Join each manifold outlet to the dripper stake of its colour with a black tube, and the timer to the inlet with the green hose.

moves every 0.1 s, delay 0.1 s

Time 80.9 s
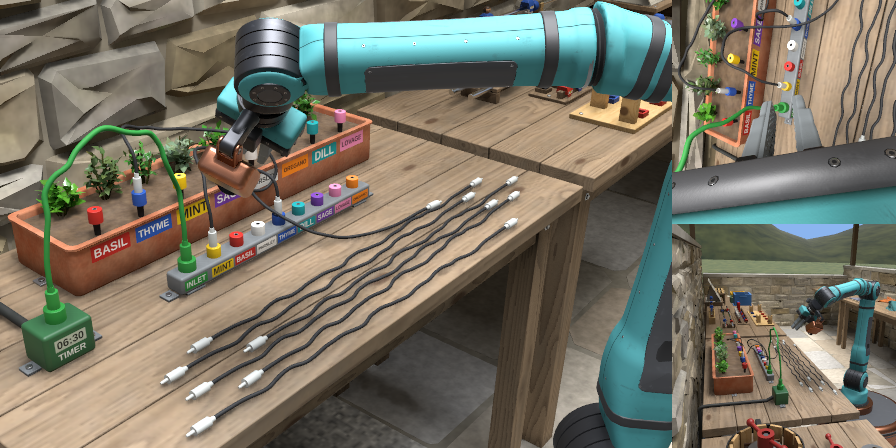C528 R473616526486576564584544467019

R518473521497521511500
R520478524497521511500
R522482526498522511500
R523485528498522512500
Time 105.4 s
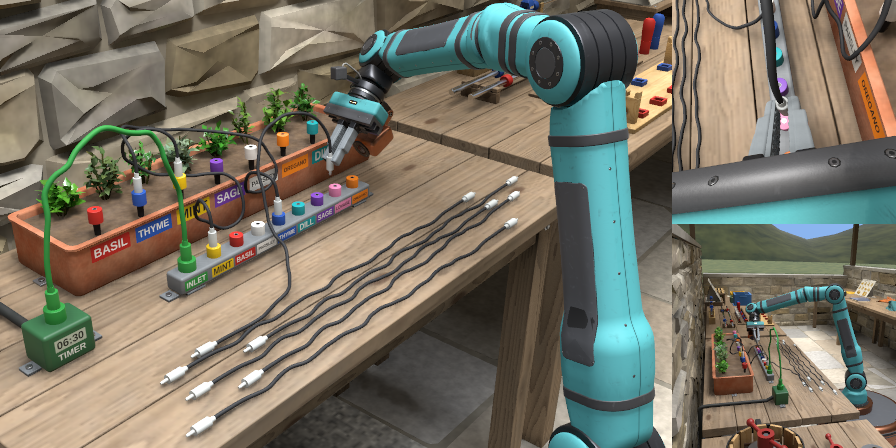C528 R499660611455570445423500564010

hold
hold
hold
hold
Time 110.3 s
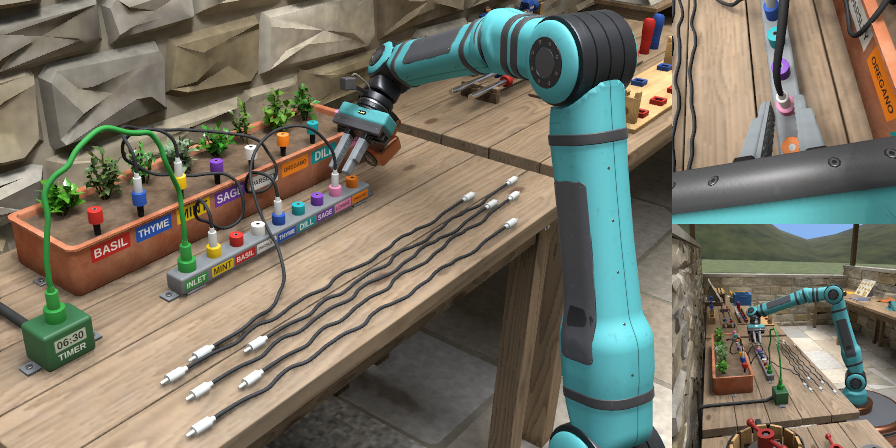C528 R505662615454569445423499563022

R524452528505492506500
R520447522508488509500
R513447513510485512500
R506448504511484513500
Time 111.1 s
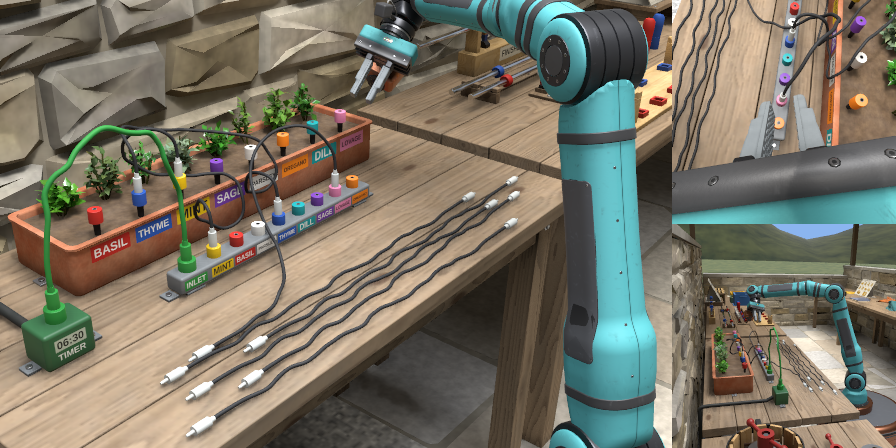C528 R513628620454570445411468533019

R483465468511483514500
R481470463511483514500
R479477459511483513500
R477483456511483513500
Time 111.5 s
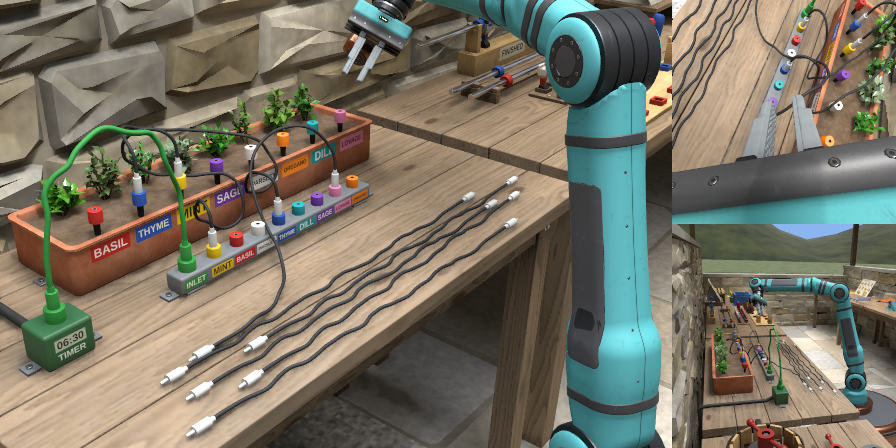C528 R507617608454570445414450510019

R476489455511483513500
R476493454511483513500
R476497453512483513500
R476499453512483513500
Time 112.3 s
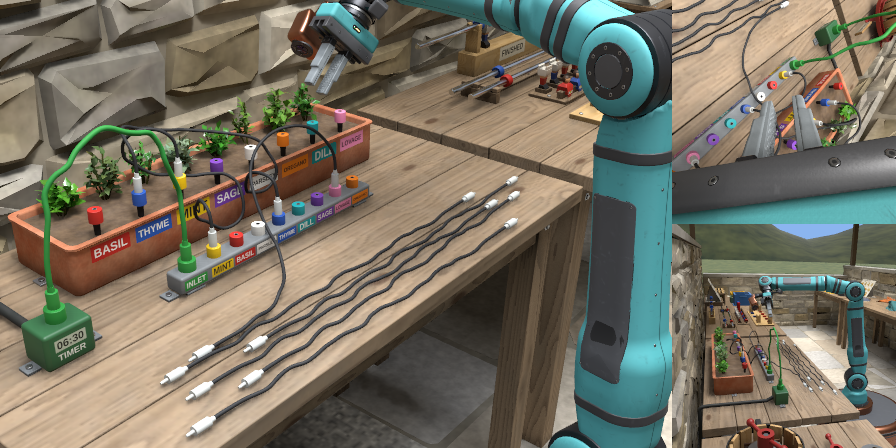C528 R491613576455571446438431462019

R475501452511483514500
R475501453511483513500
R475500452511483513500
R475500453511483513500
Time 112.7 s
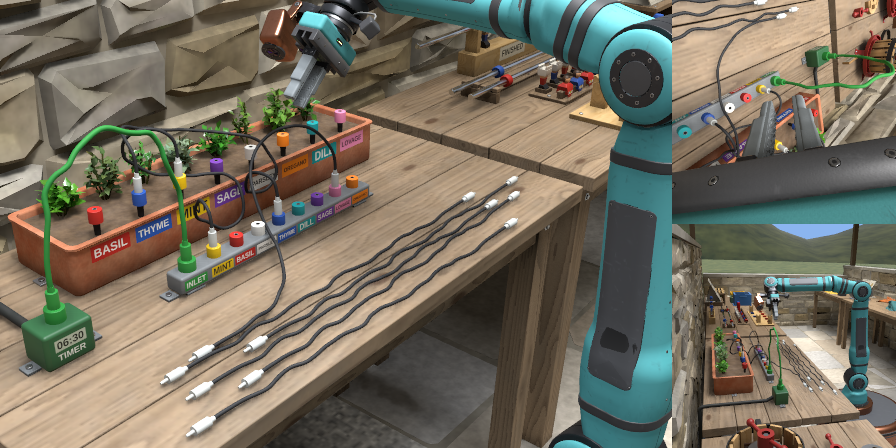C528 R483613560454571446459430442019

R475500452511483514500
R475501452511483514500
R474501452511483513500
R474501452511483513500
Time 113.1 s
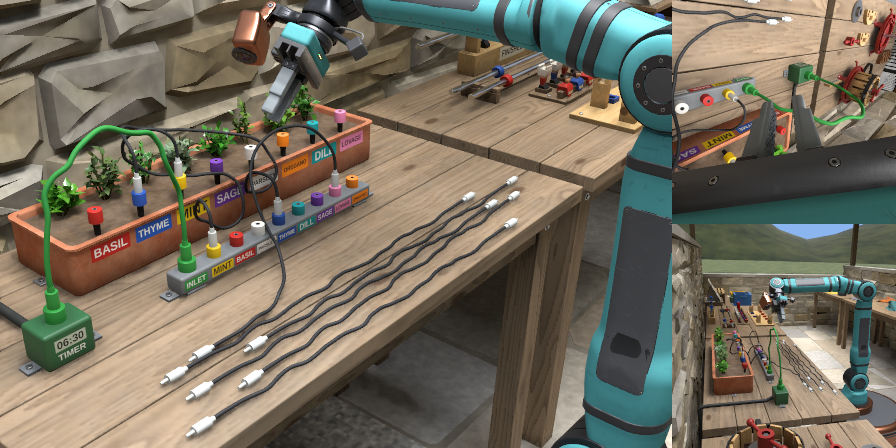C528 R474613543454571446484434427019

R474505452511483513500
R475509452510483513500
R476514454510483513500
R477519455510483514500
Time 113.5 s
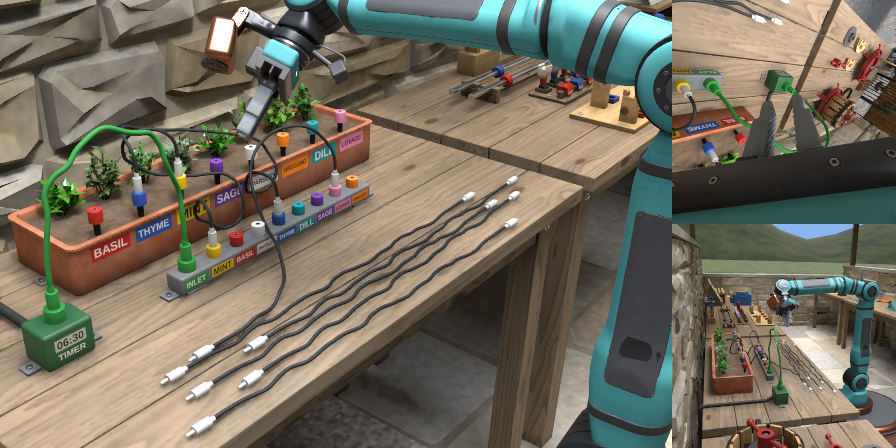C528 R466616526454571446509444418019

R478525458511483514500
R479530461511483514500
R481536465511483513500
R483540469511483513500
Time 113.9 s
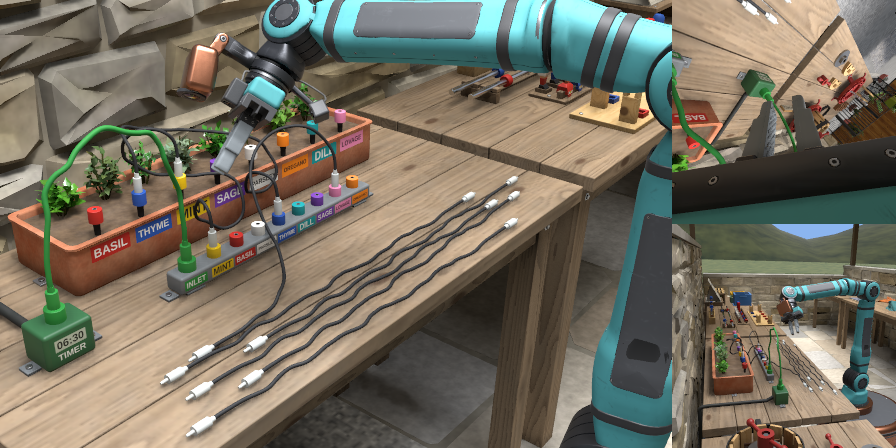C528 R459625512454571446534459416019

R485544473511483513500
R487546476511483513500
R488548478511483513500
R489549479511482513500
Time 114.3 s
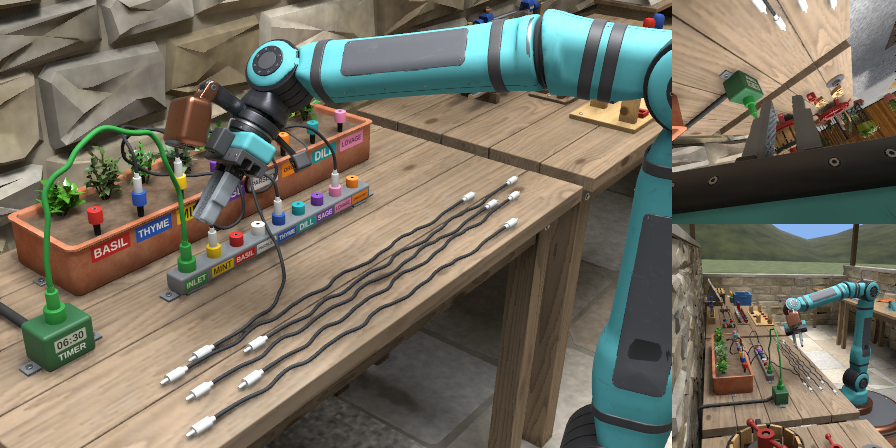C528 R454640503454571447556477421019

R489551480511482513500
R490553482510483512500
R493555486508487510500
R495555490506490507500
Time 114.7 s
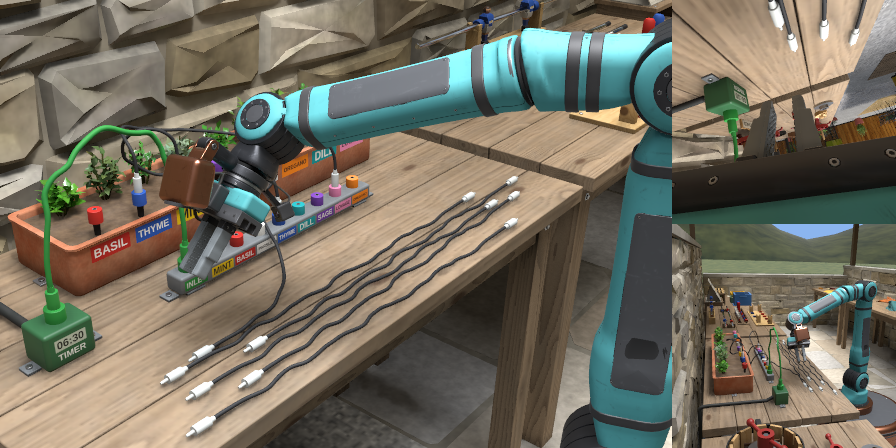C528 R451658496454571446573495432019

R498547495
R498537498
R499523501500500501500
R500511501
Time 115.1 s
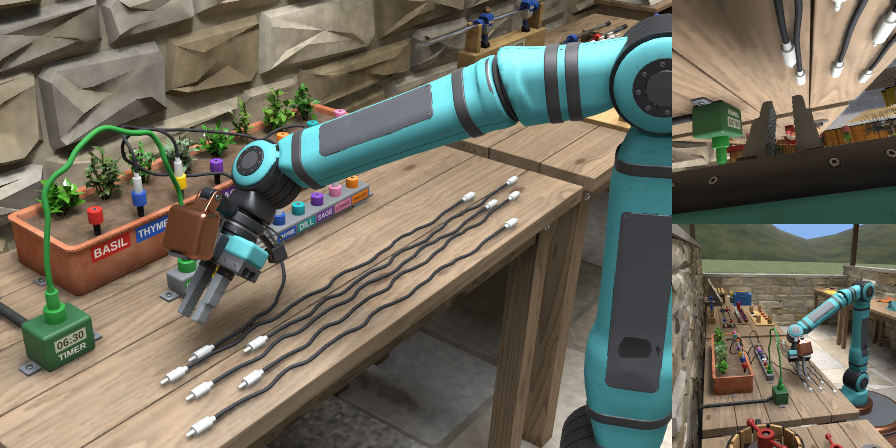C528 R450672495454571446576500435019

hold
hold
hold
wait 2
R502506499
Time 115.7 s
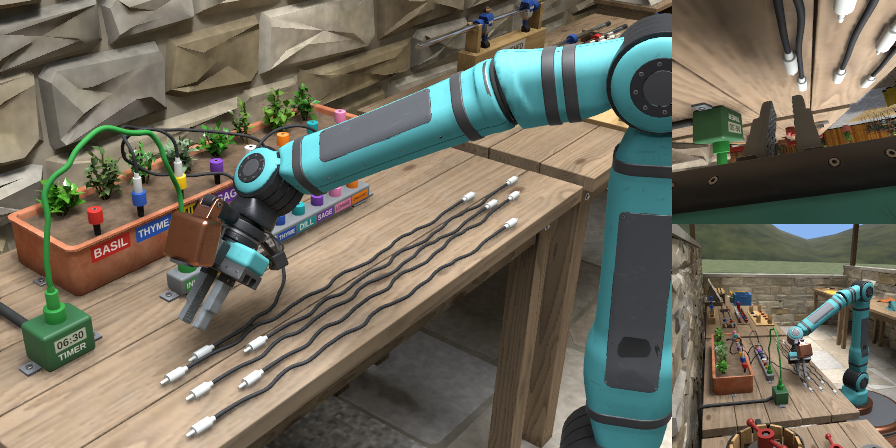C528 R450672495454570446576500435019

R505511497
R508516495500500499500
R508517495
R506517496
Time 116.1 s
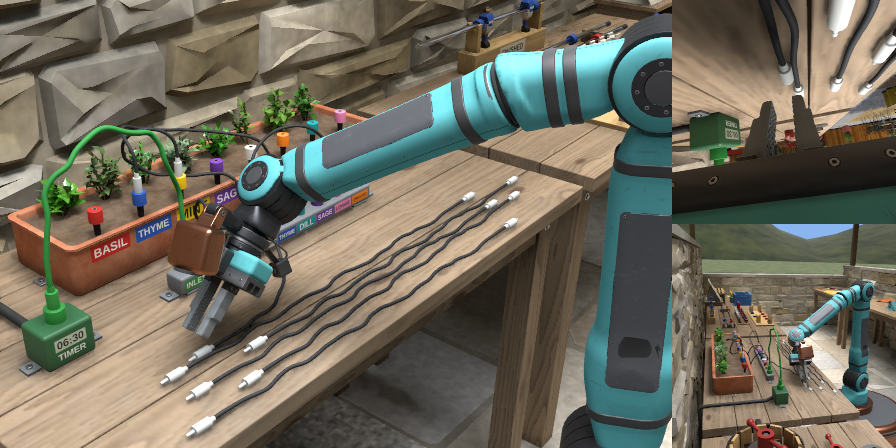C528 R452676493454571446576500435019

R502517499
R497513503
R493509506
R492504508
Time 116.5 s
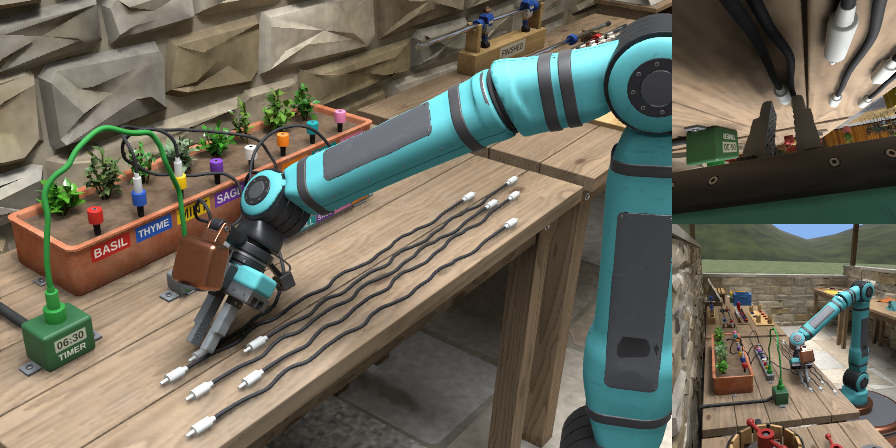C528 R452681493454571446576500435019

R493504507
R495505505
R497506503
R499505502
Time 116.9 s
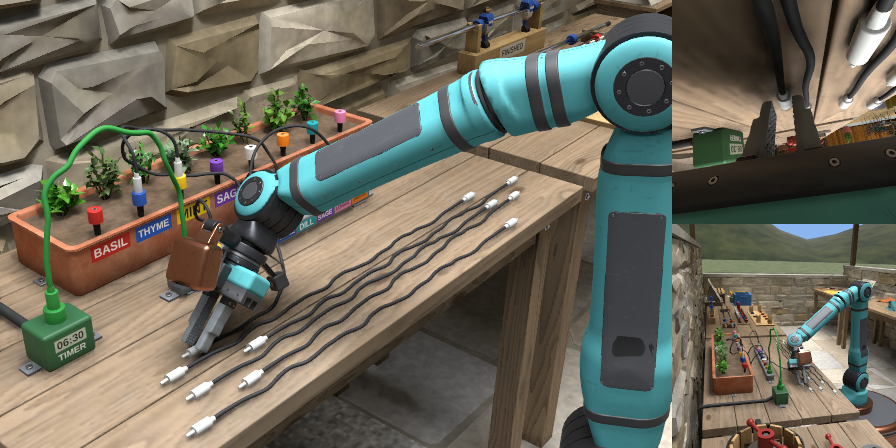C528 R450682495454571446576500435019

R500504501
hold
hold
hold
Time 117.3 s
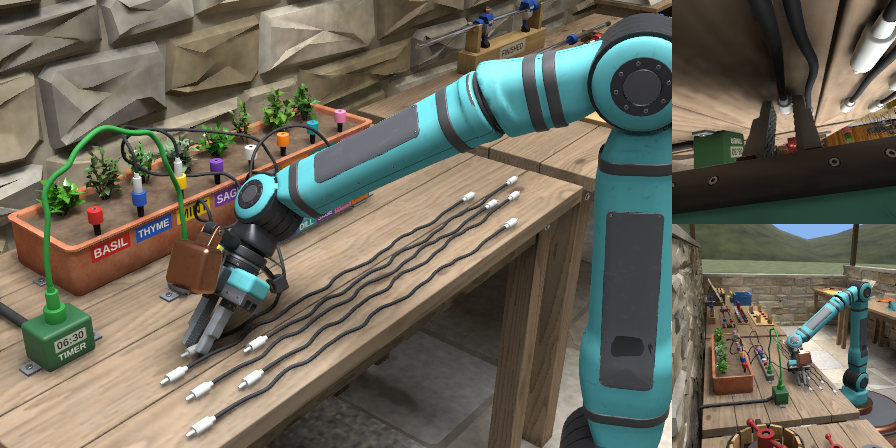C528 R450683495454571446576500435019

R500501501500500500497
hold
R500501501500500500484
hold
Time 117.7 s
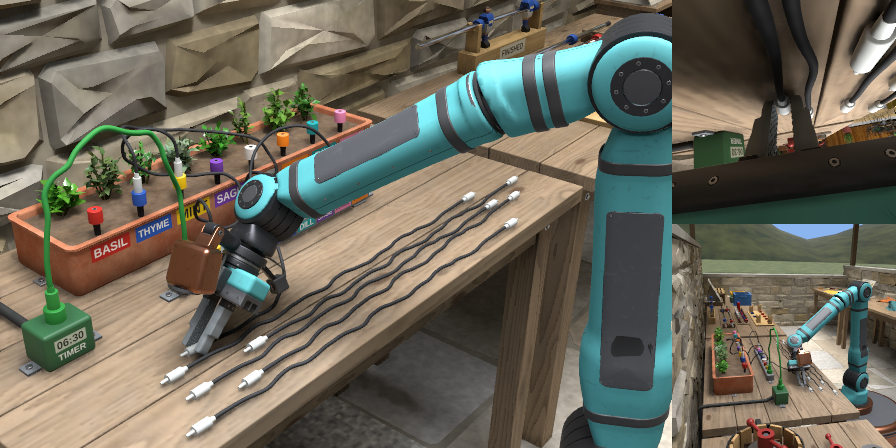C528 R450683495454571446576500435013

hold
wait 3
R500488501
R500475501
R500457501
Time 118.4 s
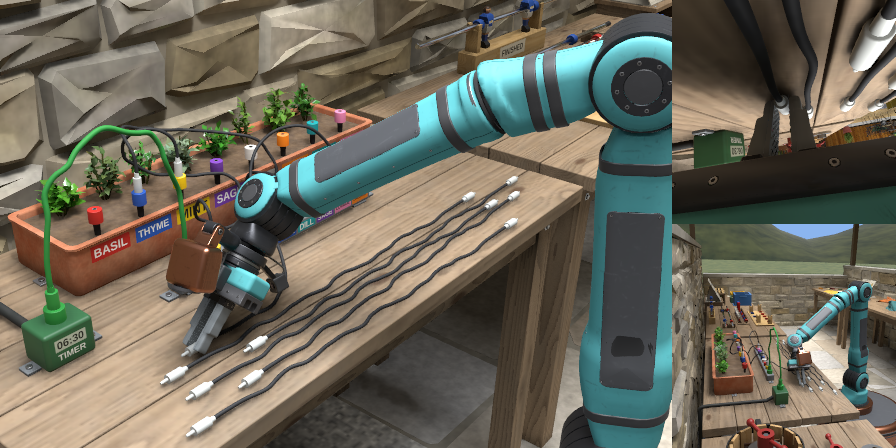C528 R450680495454571446576500435012

R499446501500499500500
R499438501500498500500
R499433501500497500500
R500431501500496500500
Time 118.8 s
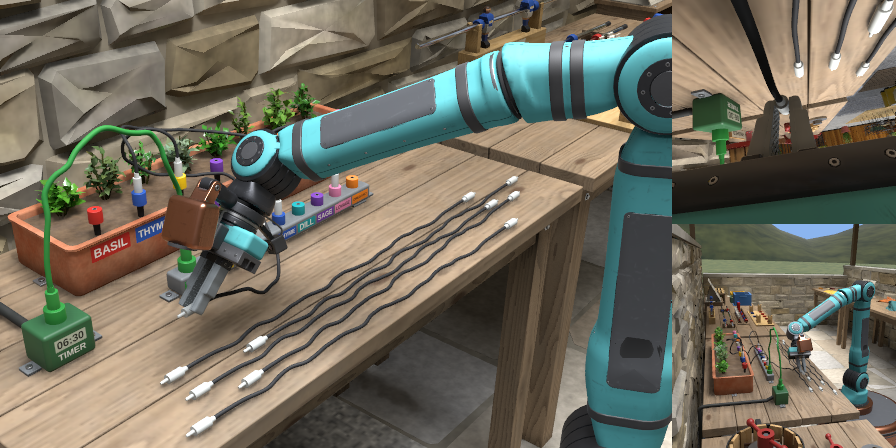C528 R450660495455571446577500436012

R499430501500496500500
R500430502499496500500
R501431504499496500500
R503433511499496500500
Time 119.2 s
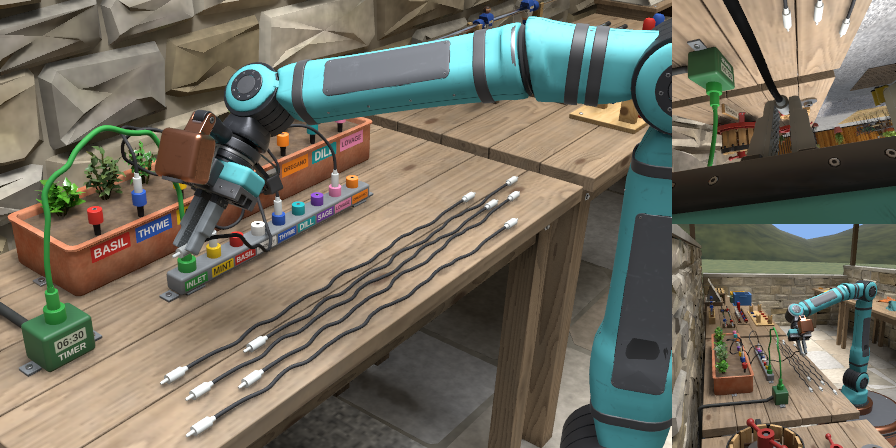C528 R451636495458571444580500440012

R505436520500496500500
R509443533500496500500
R513453544500497500500
R517467556500497500500
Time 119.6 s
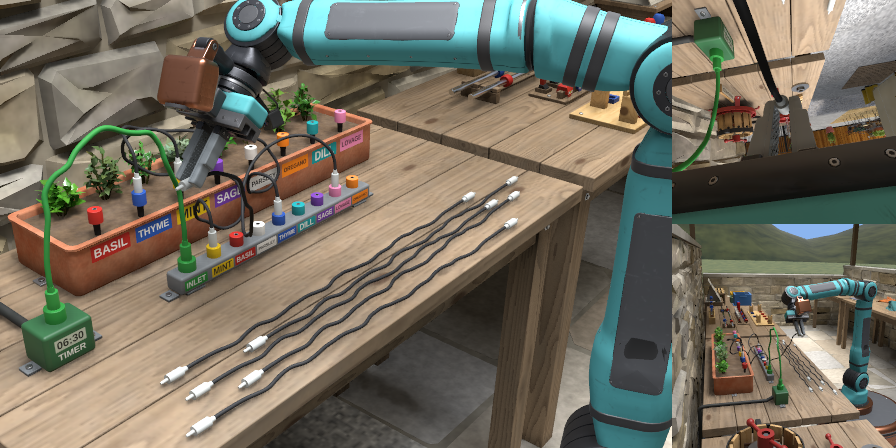C528 R453616504460571442583500444012

R520479562500497500500
R521490566500496500500
R522497568501496499500
R521501569506496496500
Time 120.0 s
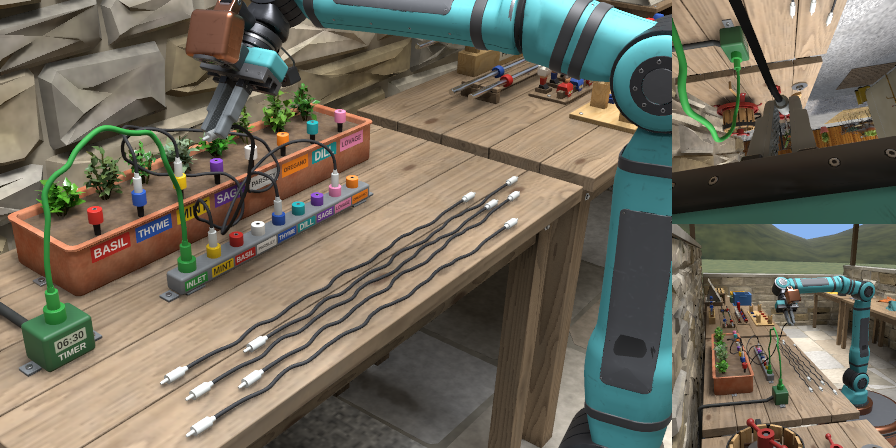C528 R460610525462571440585500447012

R522502570512496493500
R523502571517496490500
R523502573520496488500
R523501573521496487500
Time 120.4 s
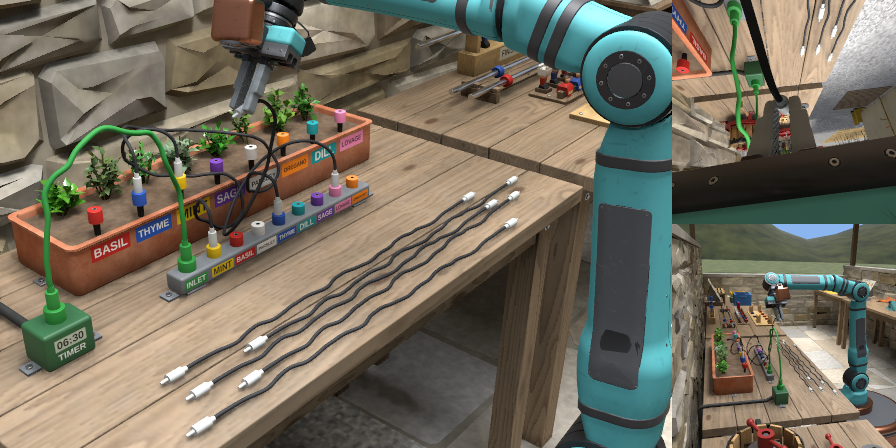C528 R468610549472582451587501451012

R523502574522496487500
R523501574522496488500
R523502574522496488500
R523502574523496489500
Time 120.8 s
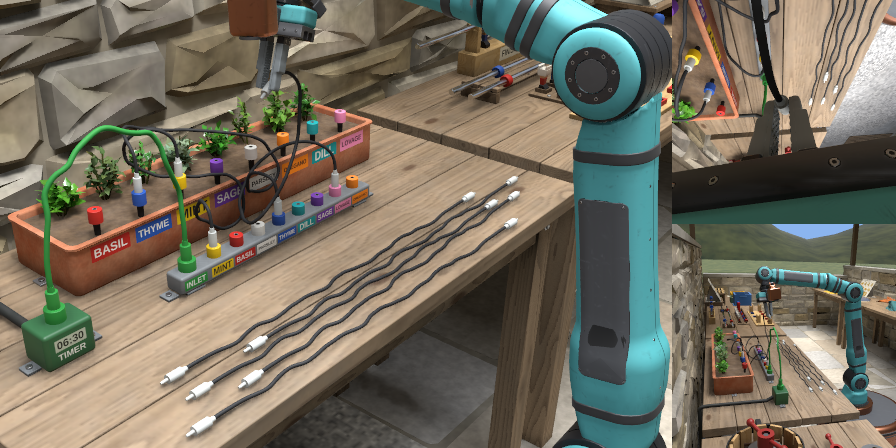C528 R476609574486595472589500455012

R523502574523496489500
R523501574523496489500
R523501575523496489500
R523502575524495489500
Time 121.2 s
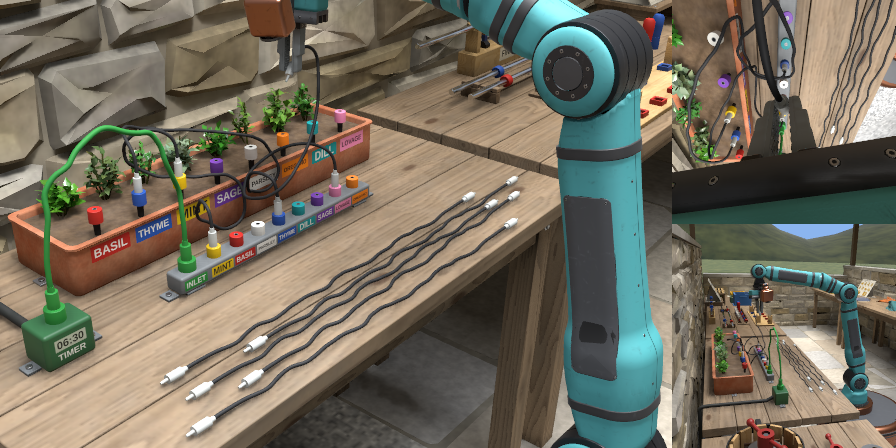C528 R484609598499600497591500459012

R523502575524495490500
R523502575524495490500
R523501574524496491500
R523501574524496491500
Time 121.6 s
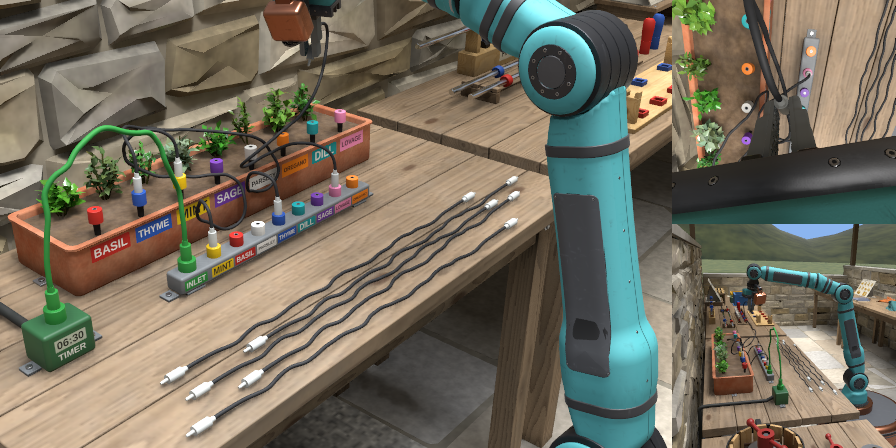C528 R493609623509597524593500464012

R523502574524496491500
R522505573524495491500
R522510572524496491500
R520520567524495492500
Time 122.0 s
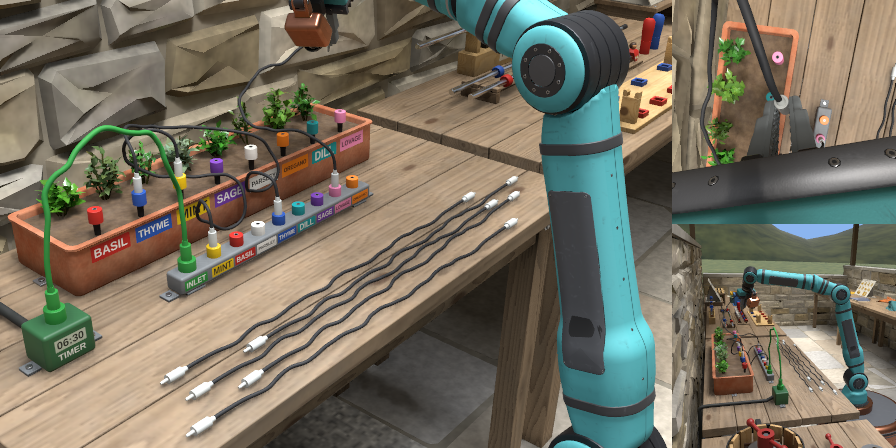C528 R501610648517586549595500468012

R518533560522496493500
R514547548517496495500
R509557534512496497500
R504562520506497498500
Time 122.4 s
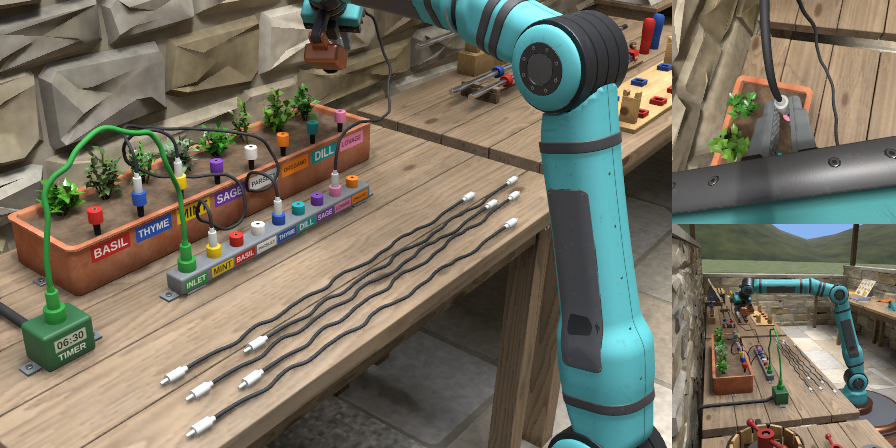C528 R507623665520572566596500472012

R501560509
R499551503
R498539501
R498523500
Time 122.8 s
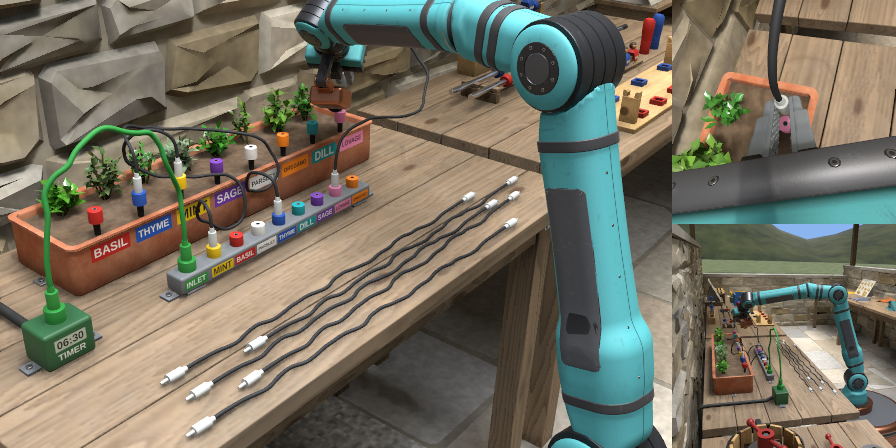C528 R507641668519570569596500473012

hold
R499504500
hold
hold
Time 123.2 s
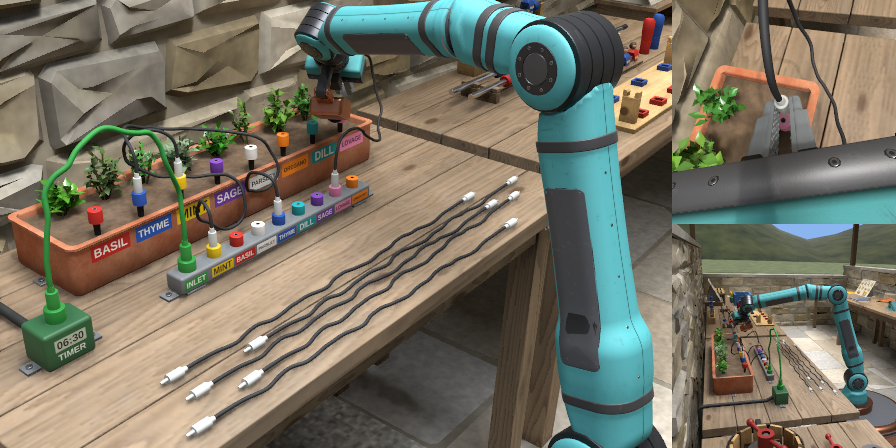C528 R507643668519571568596500473012

hold
hold
hold
hold
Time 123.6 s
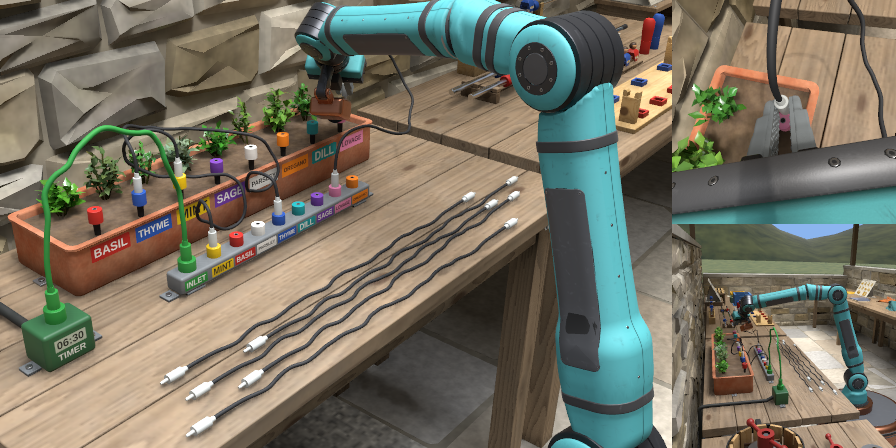C528 R507643668519571568596500473012

hold
hold
hold
hold
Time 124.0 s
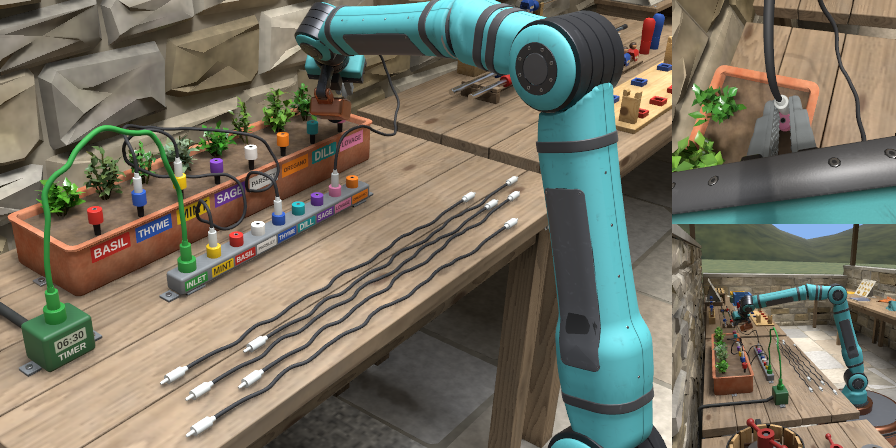C528 R507643668519571568596500473012

hold
R495506500501500500500
R492511499
R491514499
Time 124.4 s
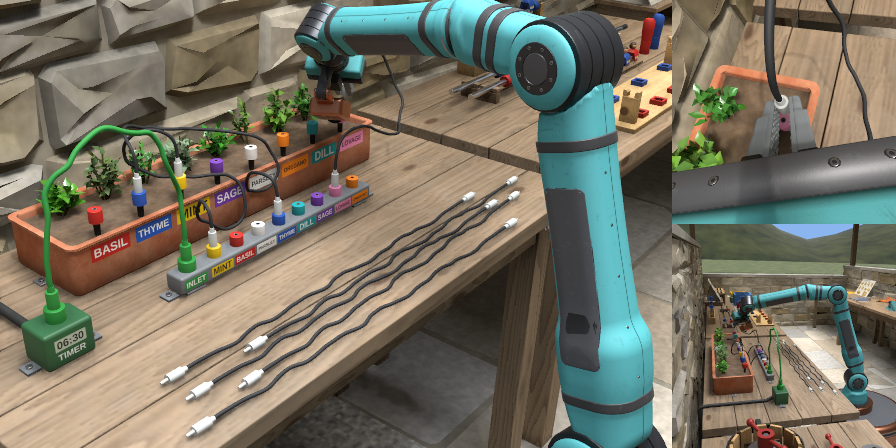C528 R506644667519570569596500473012

R493513499
R495510500500500501500
R497508500
R498506500
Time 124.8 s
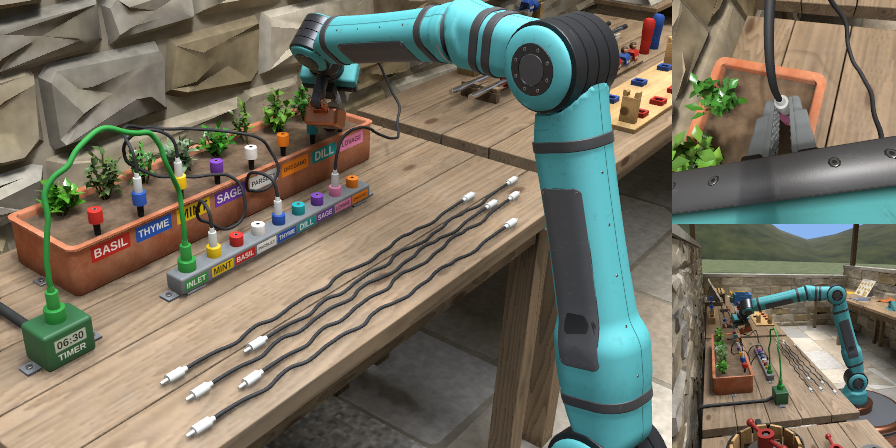C528 R505648667518570569596501473012

R499506500
R499507501
R500510501
R499513502498500500500
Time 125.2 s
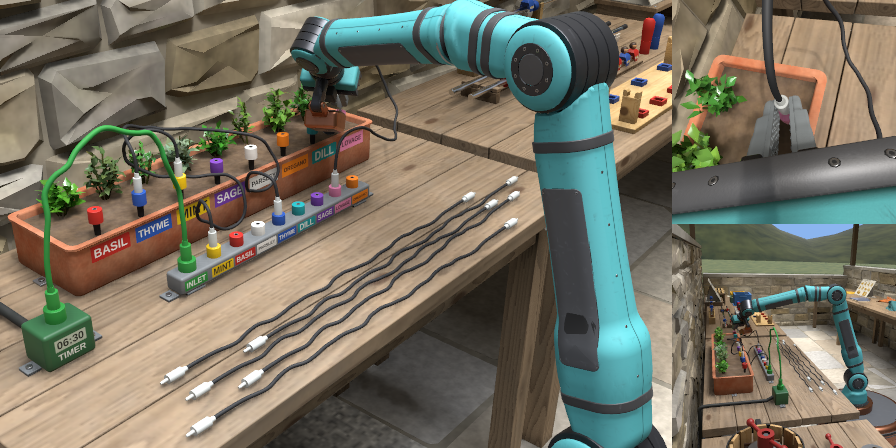C528 R505649667518570569596501473012

R499517503497500500500
R500521504496500501500
R500524505496500501500
R500526505495500501500
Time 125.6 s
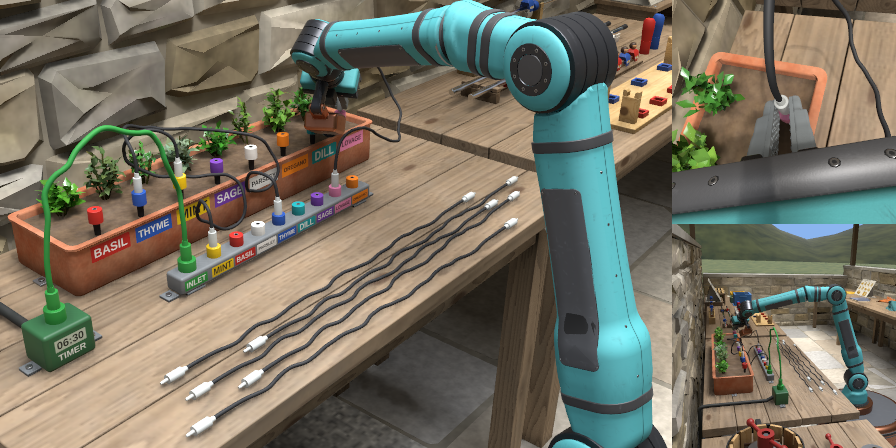C528 R505651667518571569596502473012

R500526506
hold
R500522505
R499513503498499500500
R498504501501499499500
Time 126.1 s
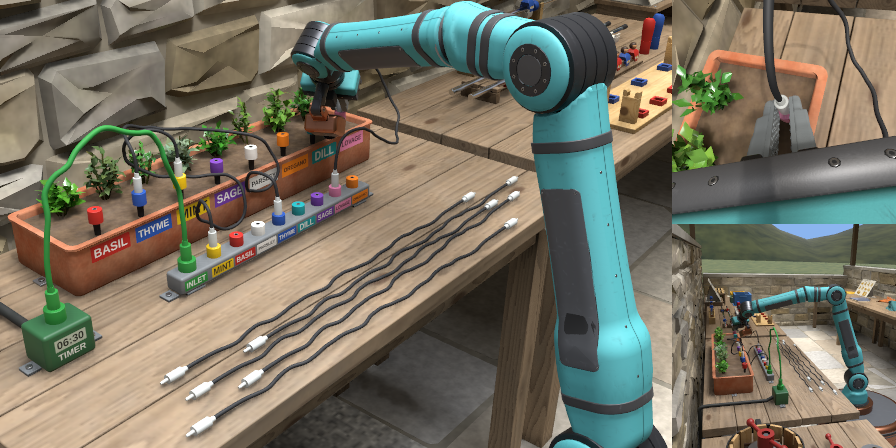C528 R505652667518571568596501473012

R498500500502500499500
R499499500
hold
hold
R499499501501499500510
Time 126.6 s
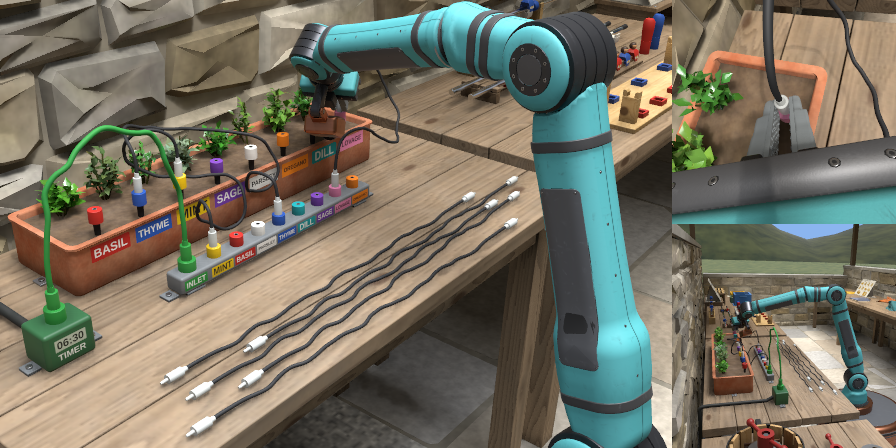C528 R505652667519570569596500473012

hold
hold
R499501500500500500500
R499500499
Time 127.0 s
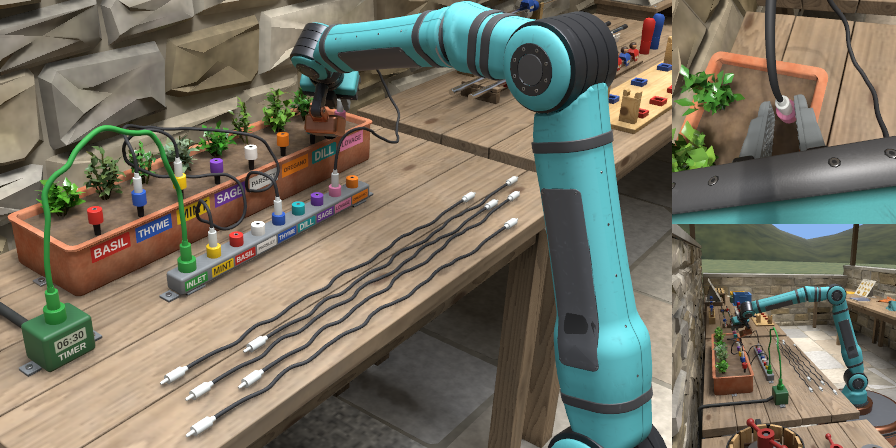C528 R505651667518569570597501474022

R497492491
R494482481
R490469469499500501500
R488461461498501501500
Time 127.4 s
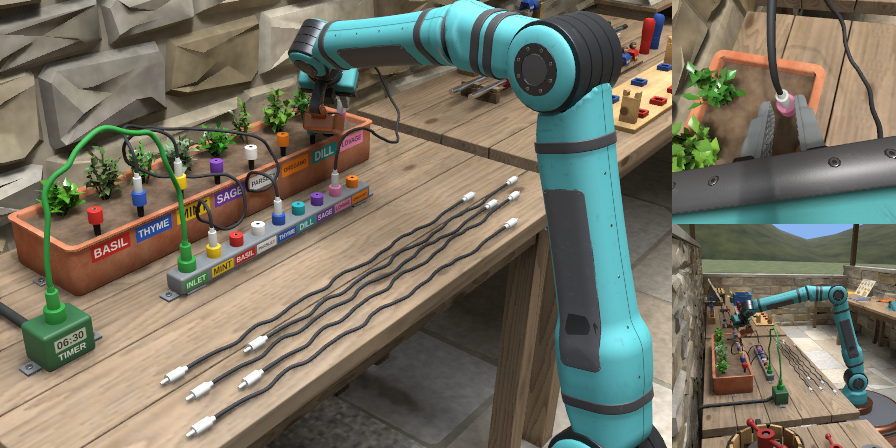C528 R503646662518570569597501474022

R487455456495502501500
R486454454492503502500
R486452454489503503500
R485452454487503504500
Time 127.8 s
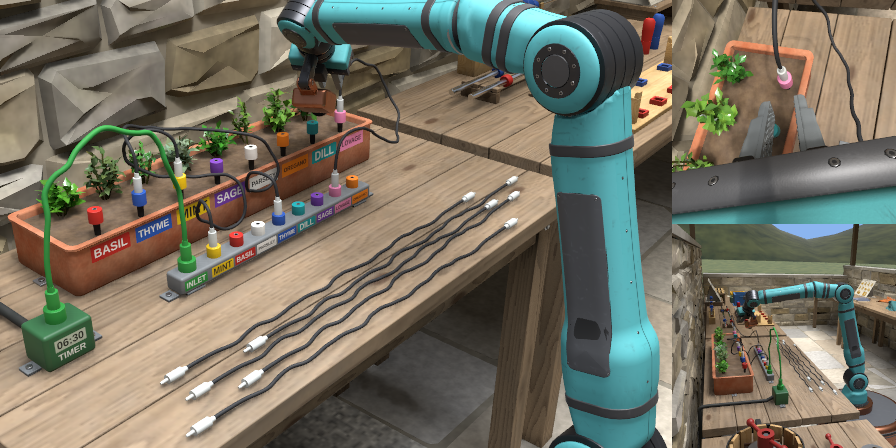C528 R499630646518575564596501471022

R485452453486504504500
R484455452486504504500
R482461448485504505500
R480468442485504505500
